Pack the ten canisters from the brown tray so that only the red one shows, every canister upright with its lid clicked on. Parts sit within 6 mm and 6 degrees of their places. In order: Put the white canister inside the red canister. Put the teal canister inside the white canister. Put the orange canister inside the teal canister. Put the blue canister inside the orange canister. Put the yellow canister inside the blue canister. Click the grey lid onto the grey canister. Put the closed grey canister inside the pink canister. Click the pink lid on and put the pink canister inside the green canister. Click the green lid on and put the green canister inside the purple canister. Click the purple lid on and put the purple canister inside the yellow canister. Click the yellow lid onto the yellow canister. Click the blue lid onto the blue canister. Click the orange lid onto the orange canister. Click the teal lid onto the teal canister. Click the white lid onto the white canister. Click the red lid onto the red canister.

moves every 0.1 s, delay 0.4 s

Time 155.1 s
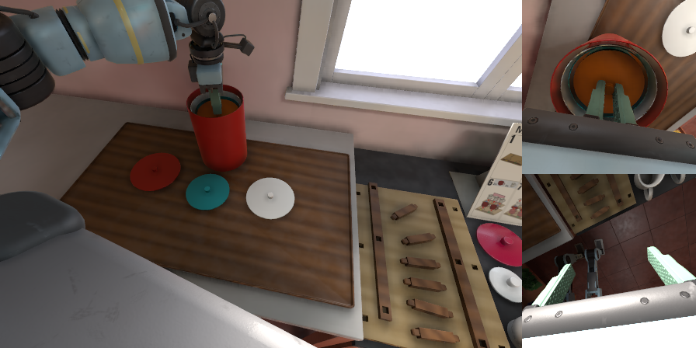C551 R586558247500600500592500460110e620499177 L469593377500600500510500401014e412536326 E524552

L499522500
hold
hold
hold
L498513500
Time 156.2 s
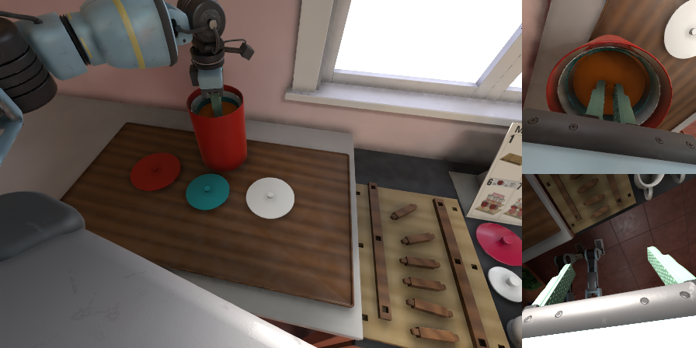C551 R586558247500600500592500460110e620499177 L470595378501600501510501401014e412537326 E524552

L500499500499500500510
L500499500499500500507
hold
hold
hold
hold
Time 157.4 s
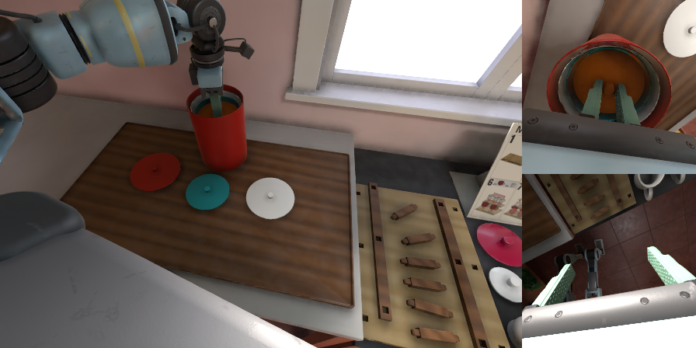C551 R586558247500600500592500460110e620499177 L469594377500600500510500401021e412537326 E524552

L494482476500505500500
L491489464500508500500
L489497455500510501500
L488502451500510500500
L489507452499510500500
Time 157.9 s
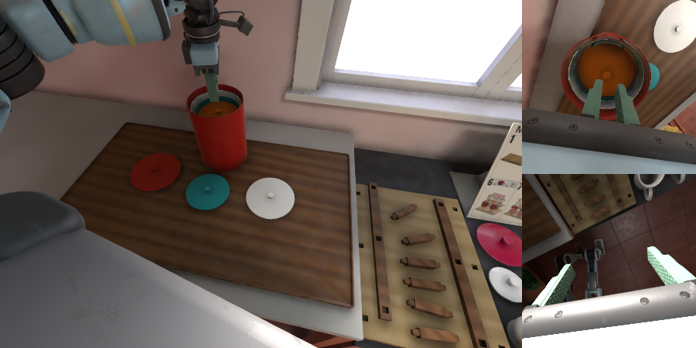C551 R586558247500600500592500460110e620499177 L469581375500600500509500400021e410531325 E524552

L490511456499509500500
L492515467499507500500
L495521480499504500500
L498530491499502500500e496507498
L500541497
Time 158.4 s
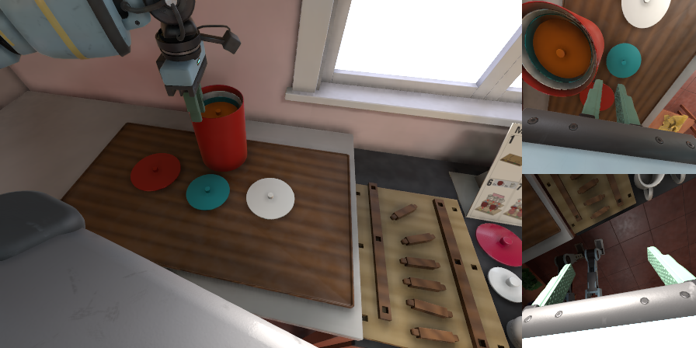C551 R586558247500600500592500460110e620499177 L463579352500600501492501400021e394531319 E524552

L500547500
L500551500
L500550500
L500546500
L500538500e504511502
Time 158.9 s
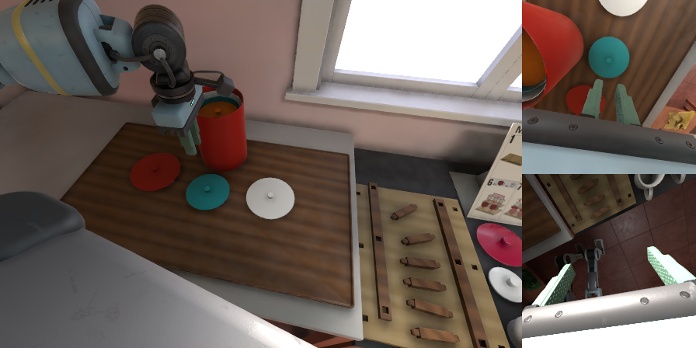C551 R586558247500600500592500460110e620499177 L461593342500600500484500401021e389535316 E524552

L500527500
L500516501
hold
L501501500
hold
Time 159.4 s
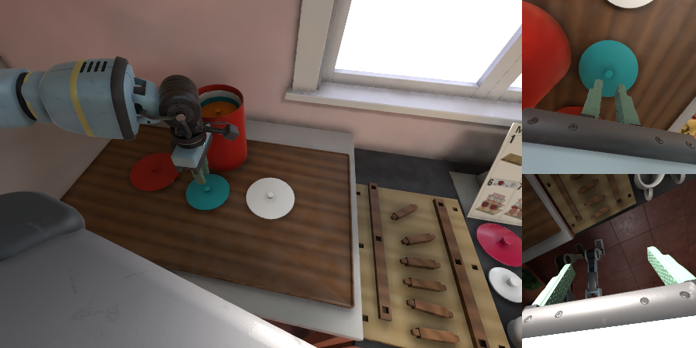C551 R586558247500600500592500460110e620499177 L461618341500600499484499401021e391544317 E524552

hold
hold
L500506500500500500507
L500512500
L499515500
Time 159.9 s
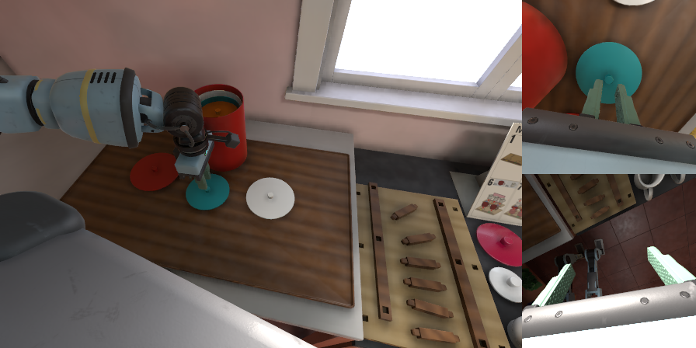C551 R586557247500600500592500460110e620499177 L461622342500600500484500401021e391546317 E524552

L499515500
L500513500
L500511500
hold
L500502500
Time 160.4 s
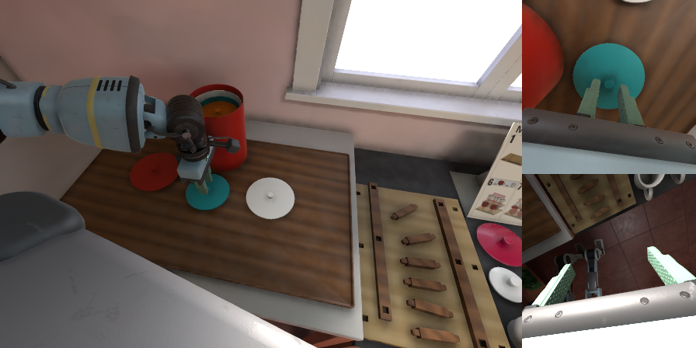C551 R586557247500600500592500460110e620499177 L461627342500600500484500401028e392547317 E524552

hold
hold
L500500500500500500482
hold
hold
hold
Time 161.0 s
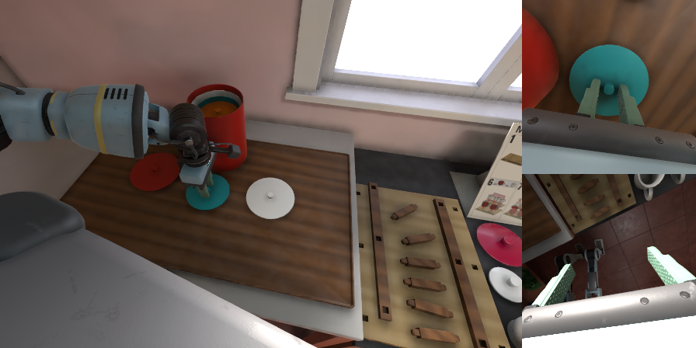C551 R586557247500600500592500460110e620499177 L461631342500600500484500401028e393549318 E524552

L500498500
L500491500
L500481500
L500469500
L500459500
L500452500e494479498
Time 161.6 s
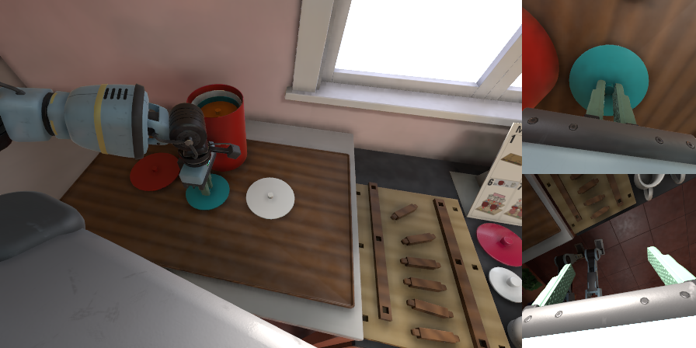C551 R586557247500600500592500460110e620499177 L461631342500600500484500401014e393549317 E524552

L500447500
L499445500
L500446500
L500449500
L500454501
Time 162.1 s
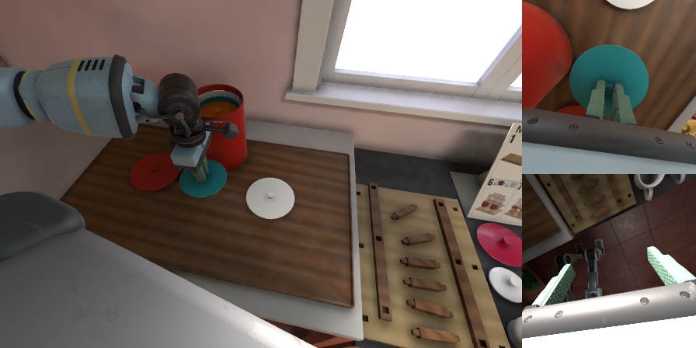C551 R586557247500600500592500460110e620499177 L461613342500600500484500401014e390542316 E524552

L501464506e505485503
L504473514e509487504
L507479528e515491508
L509483540e524491512
L511486547
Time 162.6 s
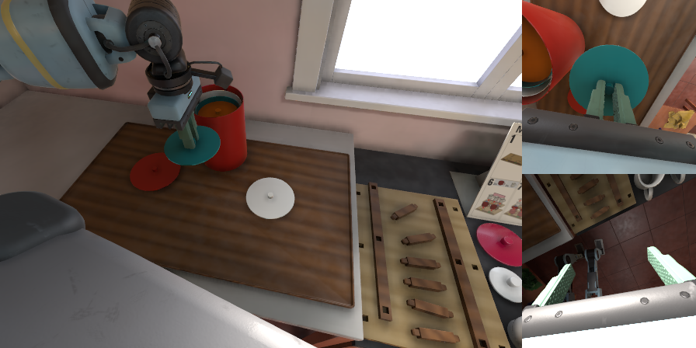C551 R586557247500600500592500460110e620499177 L461584342500600500484500401014e389533315 E524552

L512491551
L511500548
L510509542
L506515527
L503516515
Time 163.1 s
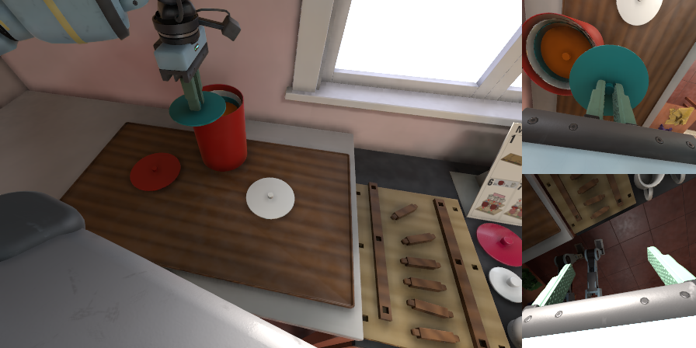C551 R586557247500600500592500460110e620499177 L465573358500600499484499401014e399528320 E524552

L501511506
hold
hold
hold
L500508501
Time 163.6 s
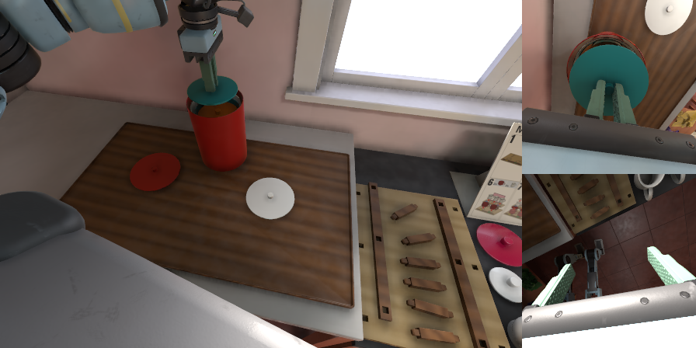C551 R586557247500600500592500460110e620499177 L469577376500600499484499401014e412529325 E524552

L500515501
L500518501
L500515500
L500512500
L500511500
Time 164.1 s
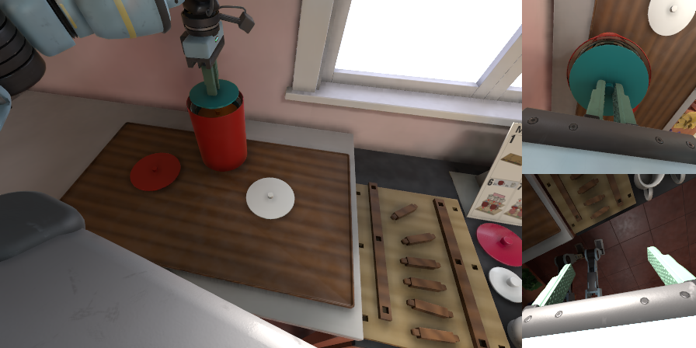C551 R586557247500600500592500460110e620499177 L469580377500600500484500401014e412530326 E524552

L500510500
L500510500
L500510500
L500510500
L500511500
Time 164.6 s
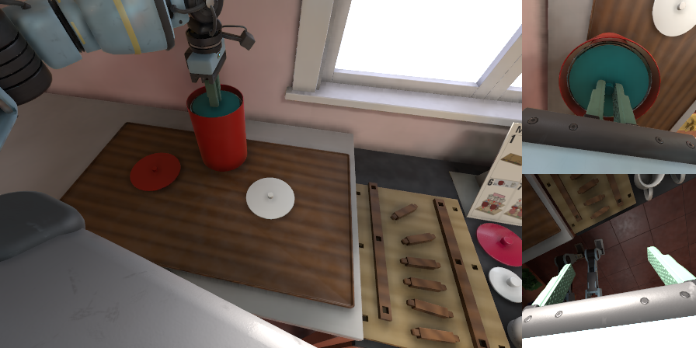C551 R586557247500600500592500460110e620499177 L469587377500600500484500401014e412534326 E524552

L500516500
L500521500
L499524500
L499524500
hold
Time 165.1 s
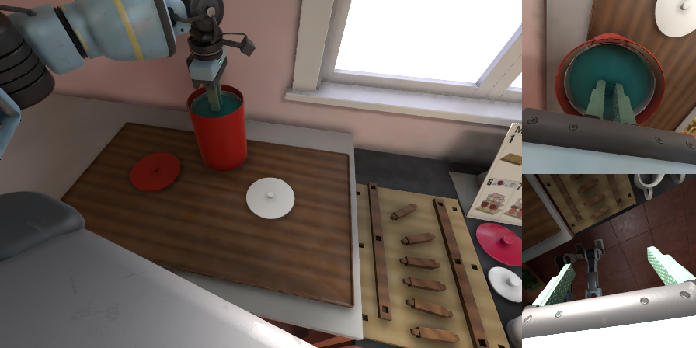C551 R586558247500600500592500460110e620499178 L469590378500600501484501401014e412535326 E524552

hold
L499513500
L499507500
L499503500e500497500
L499500500
L499499500
hold
